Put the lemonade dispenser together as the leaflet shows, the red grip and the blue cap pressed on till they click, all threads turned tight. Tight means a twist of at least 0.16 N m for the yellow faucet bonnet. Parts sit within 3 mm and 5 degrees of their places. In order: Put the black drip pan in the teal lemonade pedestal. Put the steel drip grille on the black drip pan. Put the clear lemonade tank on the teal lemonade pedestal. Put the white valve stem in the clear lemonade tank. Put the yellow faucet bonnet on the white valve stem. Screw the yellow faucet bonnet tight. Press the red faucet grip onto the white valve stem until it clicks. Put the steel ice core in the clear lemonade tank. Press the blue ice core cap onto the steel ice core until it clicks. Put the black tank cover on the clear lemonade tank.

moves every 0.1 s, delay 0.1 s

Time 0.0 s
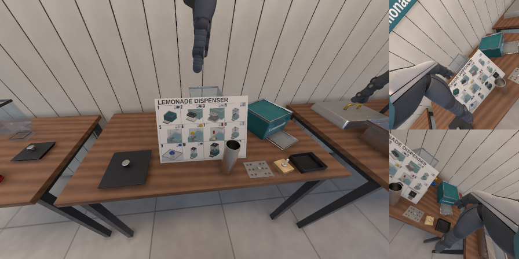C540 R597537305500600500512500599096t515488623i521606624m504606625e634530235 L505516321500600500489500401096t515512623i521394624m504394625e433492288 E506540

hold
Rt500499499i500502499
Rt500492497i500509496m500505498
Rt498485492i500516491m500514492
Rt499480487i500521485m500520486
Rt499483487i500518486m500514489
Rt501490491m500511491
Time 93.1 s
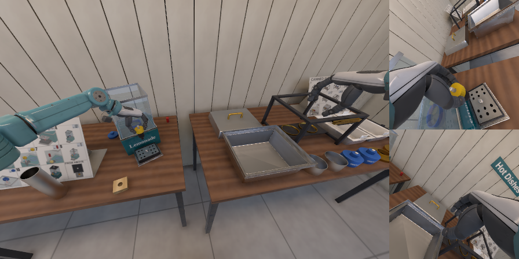C540 R599552338496595530486469594047t515516625i521578626m504578625e632551245 L434605372502600498423500437032t515478624i521431625m504431625e392552291 E506540

L500501500
hold
L500501500500500500500
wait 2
Lt500492499i499506499m501503500
L500501500500497501500t500501500i500501500m500501500
L500501500503485505500i500499500m500499500
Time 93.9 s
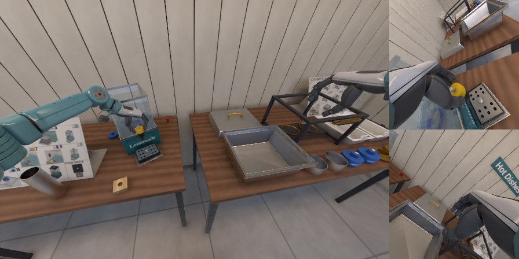C540 R599552338496595530486469594047t515516625i521578626m504578625e632551245 L434605372501600498418500442033t515479624i521431625m504431625e394552293 E506540

L500502499506474509500t500501500i500498500m500498500
L501502498509469510500t500501500i500498500m500497500
L503501499509468510500t500502500i500498500m500497500
L503501500509467510500i500498500e502506501
L503501501510463511500t500501500i500498500m500499499
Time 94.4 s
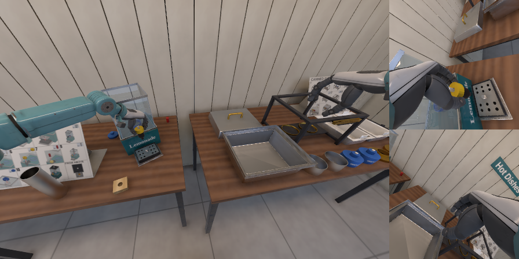C540 R599552338496595530486469594047t515516625i521578626m504578625e632551245 L434606372486599506450498414039t515481624i521428626m504426626e389548289 E506540

L502501502512459512500
L503499503514458513500
L503500503513459513500i500499500m500499500
L502500502509471510500
L501500500504487505500
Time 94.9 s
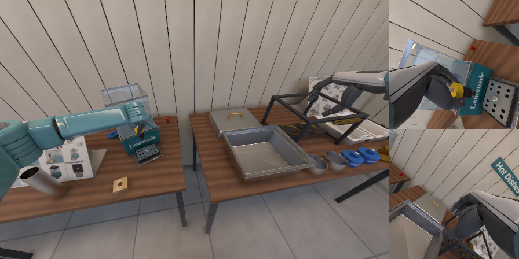C540 R599552338496595530486469594047t515516625i521578626m504578625e632551245 L435606372460592507517515403042t515482624i521426626m504425625e402554298 E506540

L500500499501497502500
L499500500t500499500
Li500503499m500501500
Lt500495500i500507499m500505500
L500500500500499500500i500506500
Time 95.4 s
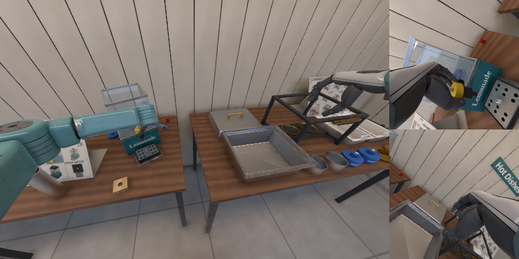C540 R599552338496595530486469594047t515516625i521578626m504578625e632551245 L435606372455589505527519406041t515482624i521426626m504425625e407555300 E506540

L500500500500498500500t500495500m500505500
L500500500500498500500i500502500m500501500
L500501500500498500500t501489498i500506498m501503499
Lt502482496i499510497m501505498
L500501499500512500500i499510497
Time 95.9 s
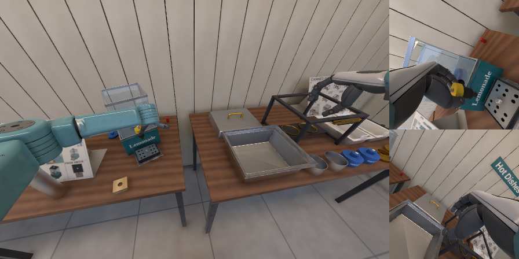C540 R599552338496595530486469594047t515516625i521578626m504578625e632551245 L435606372455589504530519407035t515479625i521430625m504428626e408556301 E506540

L499500497500531500500t502481495i499512497m500508498e464492480
L498500495500546500500
L497501494500553500500m500507498
L497501495500550500500
L497501496500542500500
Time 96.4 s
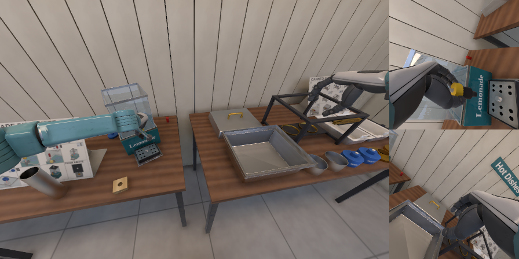C540 R599552338495595530486469594047t515516625i521578626m504578625e632551245 L435606372464589527474519405033t515478624i521430625m504428625e390552289 E506540

L497501497499537500500e483483482
L497501498499532499500
L497500499500524499500
L497500499500518499500
L497500500500516500500
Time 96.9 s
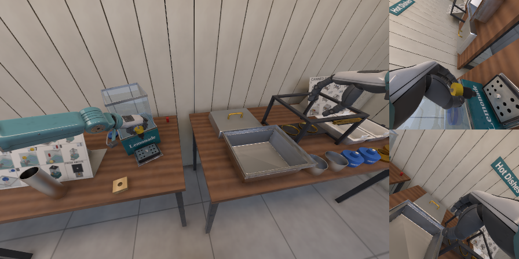C540 R599552338496595530486469594047t515516625i521578626m504578625e632551245 L434606371487590543423518439033t515477624i521430625m504428625e382545280 E506540

L498500500500516500500
L498500500500516500500
L498500500500517500500e501521500
L497500500500521501500
L496501501500530501500e513525512
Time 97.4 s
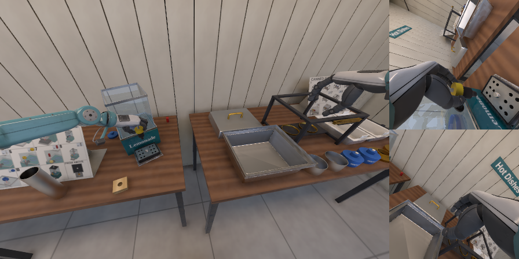C540 R599552338496595530486469594047t515516625i521578626m504578625e632551245 L434606371500590544409518463033t516477624i521430625m504428625e382548280 E506540

L496501501500534500500t500483496
L498500500501523498500
L499500500501509499500
L500500500
hold
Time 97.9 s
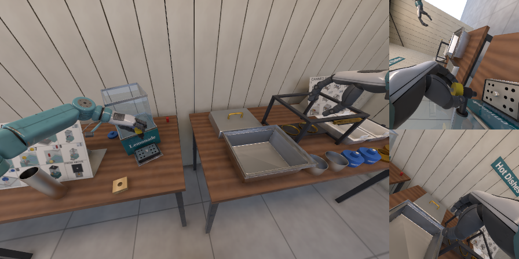C540 R599552338496595530486469594047t515516625i521578626m504578625e632551245 L433606371519589541402519503033t515477624i521430625m504428625e388556286 E506540

Lt500488497i500509498m500505498
Lt500496500i500502500m500502500
L500500500500495500500t500501500i500499500m500499500
L501501500499481501500t500501500i500498500m500498500
L503501500500468501500t500501500i500498500m500498500e481485481
L503500500501469499500t500502500i500498500m500498500
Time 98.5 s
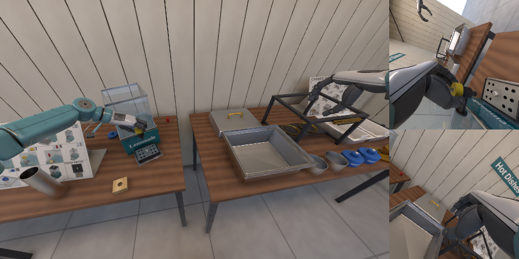C540 R599552338496595530486469594047t515516625i521578626m504578625e632551245 L433606371513590542402518491037t515479624i521428625m504426625e385555284 E506540

L503499499501477498500
L503500500500481499500i499499500
L503500500500482500500
L503499500500482500500t500501500i500499500
L503500500500482499500
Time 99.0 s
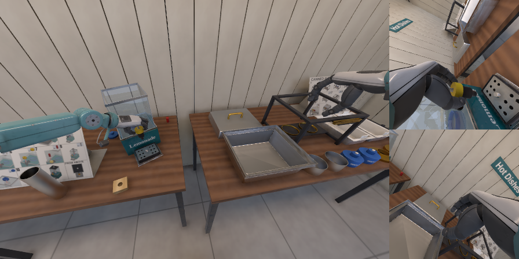C540 R599552338496595530486469594047t515516625i521578626m504578625e632551245 L434606371493589544415518450040t515481624i520426625m504424625e381547280 E506540

L503500501500478499500e502515501
L502500502500470500500e507523506
L502499503500465500500
L502499505501460500500
L502499506501451500500e536521532
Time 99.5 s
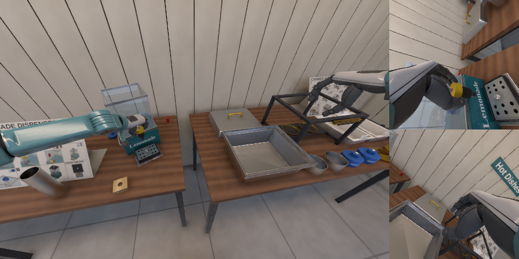C540 R599552338496595530486469594047t515516625i521578626m504578625e632551245 L435606371475590536446518418042t515481624i521425625m504424625e384554282 E506540

L502499506501448500500e548520538
L502500504500452501500e551513536
L502500503500464501500
L501500501500481501500
hold
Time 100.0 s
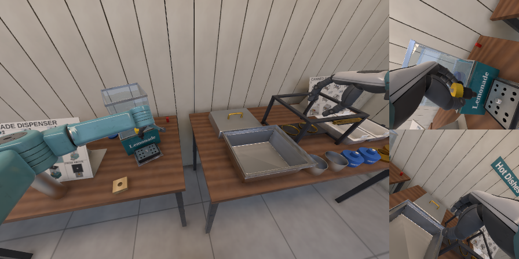C540 R599552338496595530486470594047t515516625i521578626m504578625e632551245 L435606372456590508523519405042t515482624i521425625m504424625e405561298 E506540

hold
hold
L500500500500500500500t500495500i500505500m500505500
L500500500500499500500
L500500500500498500500t500495500i500505500m500502500
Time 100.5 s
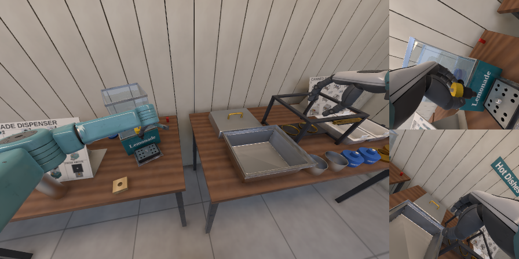C540 R599552338496595530486469594047t515516625i521578626m504578625e632551245 L435606372455589505528519406038t515479624i521427625m504426626e407562299 E506540

Lt500498500i500502500m501502500
L500500500500498500500t501491498i500506498m501504498
L500500500500501500500t502484496i500510497m500507497
L499500498500517500500t502482495i500511497m500508497
L499500496500536500500t502482496i499511498
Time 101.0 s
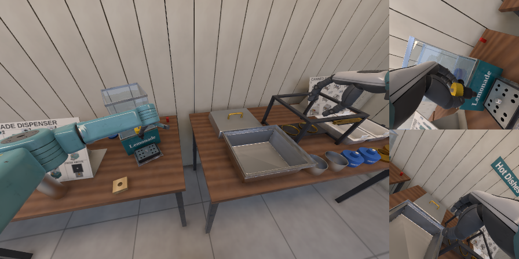C540 R599552338496595530486469594047t515516625i521578626m504578625e632551245 L435606372455589506527519406034t515478624i521430625m504427625e407562299 E506540

L498500495500549500500
L497501495499554500500e450484460
L497501496500549500500e462482466
L497501496500541499500e475482476
L497501497500536499500e484483484
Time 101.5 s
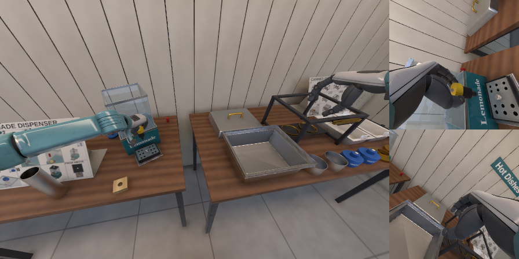C540 R599552338496595530486469594047t515516625i521578626m504578625e632551245 L435606371473589536448518417033t515477624i521430625m504427625e385556284 E506540

L497501498500530499500
L497500499500524500500
L497500500500521500500
L497500500500520500500
L497500500500520500500t501485497i500510498m501507499
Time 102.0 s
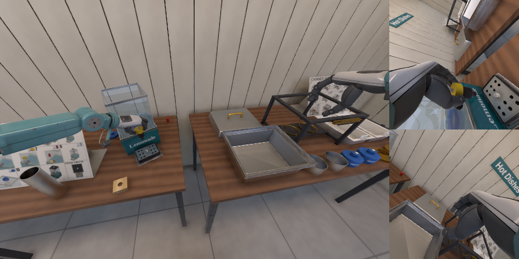C540 R599552338496595530486469594047t515516625i521578626m504578625e632551245 L434606371494590544415518451033t516477624i521430625m504427625e381549279 E506540

L498501501500522500500t500483496i500511497e505519503
L497501501500529500500m500508498
L496501501500536500500
L498500501500528499500
L499500500500513499500
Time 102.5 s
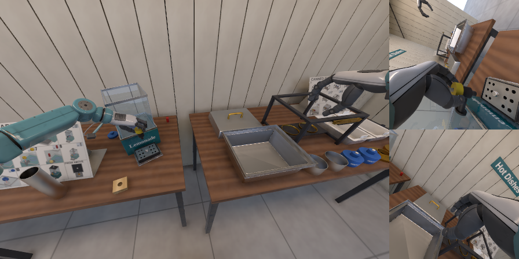C540 R599552338496595530486469594047t515516625i521578626m504578625e632551245 L433606371516590542402519497033t516477624i522430625m504428626e386557284 E506540

hold
hold
L501500500500499500500t500486497i499510498m501506498
L501500500500496500500t500494499i500504499m500503499
L502501500500482501500t500501500i500499500m500499500
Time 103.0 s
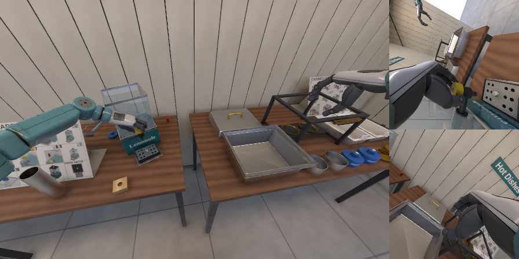C540 R599552338496595530486469594047t515516625i521578626m504578625e632551245 L433606371518589541402519502033t516477624i522430625m504428626e388558286 E506540

L503501500500468501500
L503500499501467500500t500501500i500498500m500498500
L503500500501473499500t500502500i500498500m500498500
L503500501500478498500t501502500i500498500m500497500
L503500500500479499500t501502500i500498500m500499500
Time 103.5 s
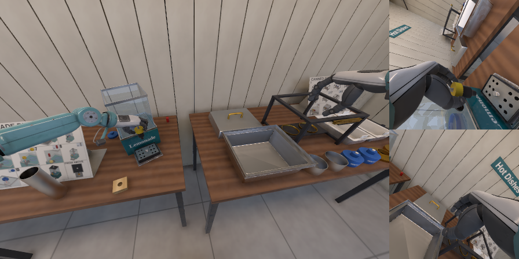C540 R599552338496595530486469594047t515516625i521578626m504578625e632551245 L434606371496589545412518456039t515480624i522427625m503425626e381553279 E506540

L503500500500479499500i500499500e500503499
L503500501500475500500t500501500e504516501
L503501502500468500500t499501500i499500500e509526505
L503500503501463500500
L502499505501458500500
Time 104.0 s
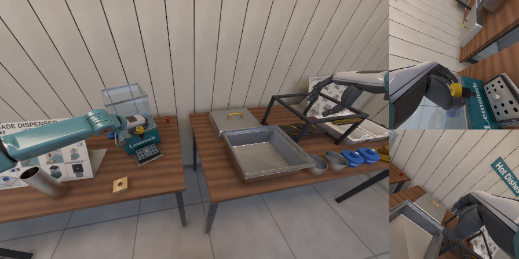C540 R599552338496595530486469594047t515516625i521578626m504578625e632551245 L435607371477590538441518421042t516481624i521425625m503424626e383557280 E506540

L502498506501450500500m501501500
L502499506501447500500i500499500
L502499505501452501500e552509536
L501499503500466501500
L500499501500483501500
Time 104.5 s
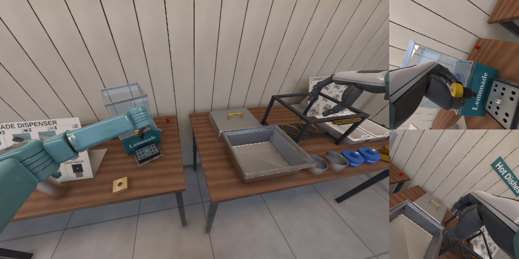C540 R599552338496595530486469594047t515516625i521578626m504578625e632551245 L435606372457590509519519404042t515482624i521425625m504425626e402567295 E506540

hold
hold
hold
Lt500495500i500505500m500506500
L500500500500499500500
L500500500500498500500i500505500m500501499
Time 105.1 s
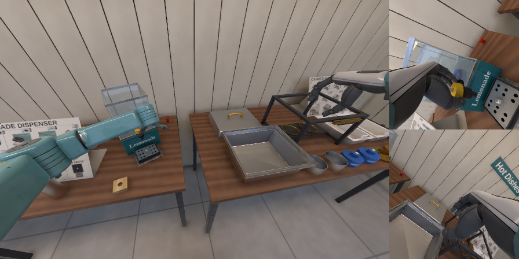C540 R599552338496595530486469594047t515516625i521578626m504578625e632551245 L435606372455589506528520406038t515480624i521427625m504427626e408567298 E506540

L500500500499498500500t500501500i500505500m500500499
L500500500499498500500t500494499i500503499m500504499
L500500500500501500500t501487497i500507498m500508498
L500501498500517500500t501485497i500507498
L499501496500536500500t501487498
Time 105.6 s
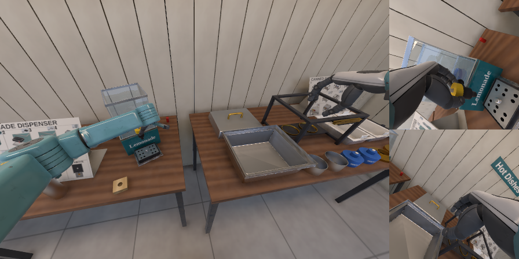C540 R599552338496595530486469594047t515516625i521578626m504578625e632551245 L435606372455589505527519406034t515478624i521430625m504428625e408567298 E506540

L498500495500549500500
L497501494500554500500t501485497i499507499e448482461
L497501495500548500500t501483496i499509498m500508498
L497501496500540499500t501483496
L497501498499536499500e483480485
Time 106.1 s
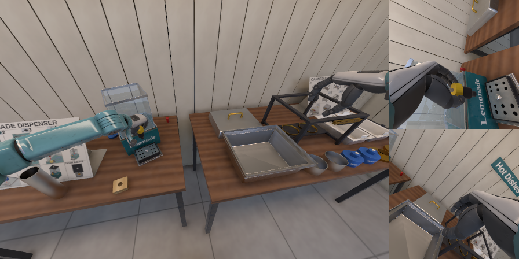C540 R599552338496595530486469594047t515516625i521578626m504578625e632551245 L435606371473589536448518417033t515477624i521430625m504427626e386561283 E506540

L497500499500532499500i500510498
L497500499500526499500
L497500500500523500500
L497500501500523500500
L497500501500523500500
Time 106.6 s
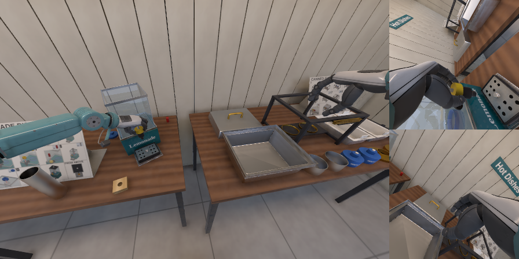C540 R599552338496595530486469594047t515516625i521578626m504578625e632551245 L434606371495590544414518453033t516477624i522430625m504428626e381553278 E506540

L496501501500528500500e511519509
L496501501500536500500
L497501501500532499500
L499500500501517499500
L500500500
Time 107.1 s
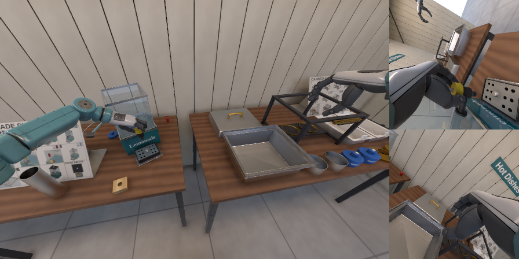C540 R599552338496595530486469594047t515516625i521578626m504578625e632551245 L433606371518589541402519501033t517477624i522430625m504428626e388560285 E506540

L500500500500501500500
Lt498490498i499507498m501507498
hold
Lt499495499i500503499m500503499
L500500500500499500500t501499500i501500500m499500500
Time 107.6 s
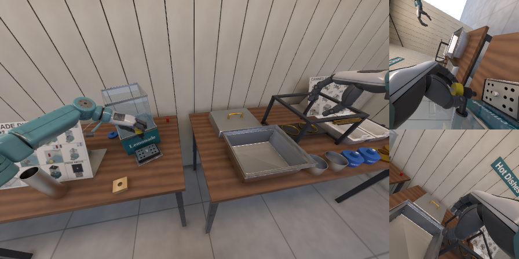C540 R599552338496595530486469594047t515516625i521578626m504578625e632551245 L433606371518589541402519503034t516477624i521430625m504428626e389561286 E506540

L501501500500490500500t501500500i500499500m500499500
L502501500500474501500t500501500i500498500m500498500
L503501500500466500500t500501500i500498500m500498500e479484479
L504500499500469499500t500503500i500498500m500497500
L504499500500474499500m500498500
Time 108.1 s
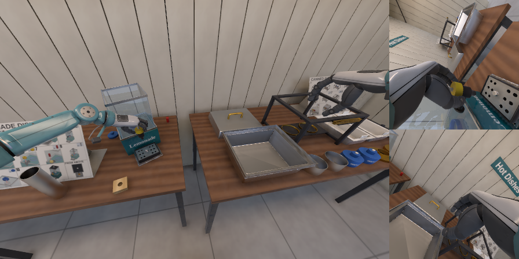C540 R599552338496595530486469594047t515516625i521578626m504578625e632551245 L433607371501590545407518468039t516479624i522427625m504425626e383558280 E506540

L504500500500477499500i500498500
L503500500500477499500i499499500m500500499e499506497
L503500500500474500500t499500500m500501499
L503500502500468500500e510525505
L503499504501464500500t499500500
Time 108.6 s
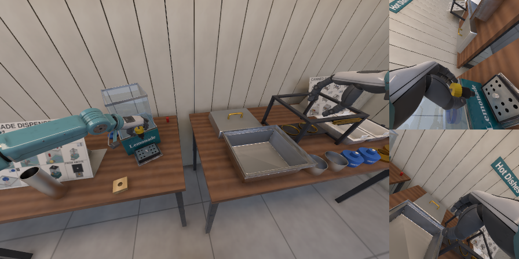C540 R599552338496595530486469594047t515516625i521578626m504578625e632551245 L435607371482590540430518430042t516481624i521425625m504424625e381557278 E506540

L502500505501458500500
L502499506501450500500
L502499506501447500500
L501499505501452501500
L501499503500464501500
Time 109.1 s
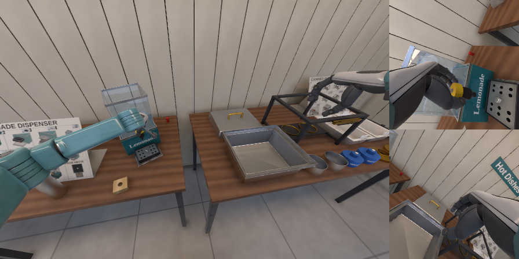C540 R599552338496595530486470594047t515516625i521578626m504578625e632551245 L435607372459590516504519402042t515481624i521425625m504424625e397569290 E506540

L500500501500481501500
hold
hold
L500500500
Lt500495500i500505500m501505500
L500500500499499500500
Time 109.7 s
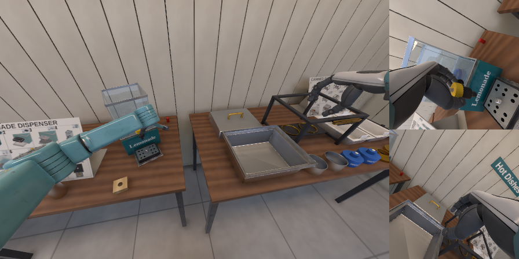C540 R599552338496595530486469594047t515516625i521578626m504578625e632551245 L435606372455589506527520406042t515481624i521425625m504424625e409571297 E506540

L500500500500498500500t500495500i500505500m500505500
L500500500500498500500t500498500i500501500m500501500
Lt500491498i500505499m500503499
L500500500500499500500t501484496i500509498m500505498
L500500500500507500500t501481495i499511497m500506498
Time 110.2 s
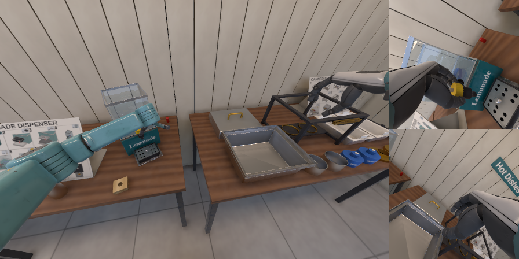C540 R599552338496595530486469594047t515516625i521578626m504578625e632551245 L435606372455589504530519406036t515479625i521429625m504427626e410571297 E506540

L499500498500525500500i499512497m500508498e469494485
L498500496500542500500t501484497i499510498m500507499
L497500494500552500500t501482496i500511498
L496501494500552500500m500506498
L496501496500546500500
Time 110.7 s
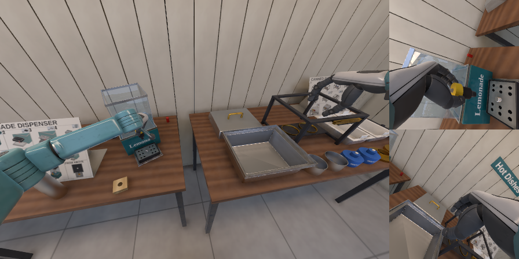C540 R599552338495595530486469594047t515516625i521578626m504578625e632551245 L435606372463589525480519404034t516478624i521430625m504428626e393568287 E506540

L496501497499540499500m501507498e476476481
L496501497499535499500e484476488
L496500498500530499500
L496501499500527500500
L496500500500525500500
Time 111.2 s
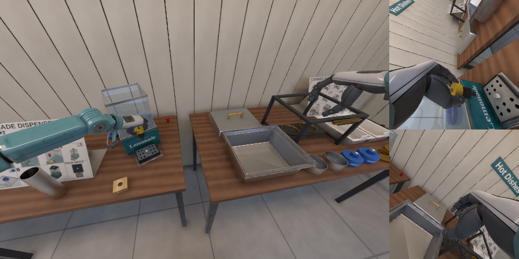C540 R599552338496595530486469594047t515516625i521578626m504578625e632551245 L434607371488590543422518440033t515477624i521430625m504428625e381557278 E506540

L497500501500524500500
L496501501500529500500e511518509
L495501501500536500500
L496501501500533499500
L498500500500519499500
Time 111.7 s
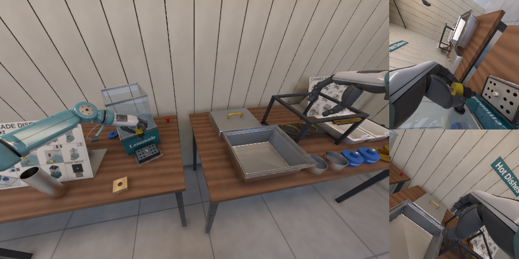C540 R599552338496595530486469594047t515516625i521578626m504578625e632551245 L433606371511590543403518486033t516477624i522430626m504428625e385562282 E506540

L500500500
hold
Lt500487497i499508498m500506498
Lt500493499i499504499m500503499
L500500500500499500500t500499500i500501500m500501500
L500500500500491500500t500501500i500499500m500499500
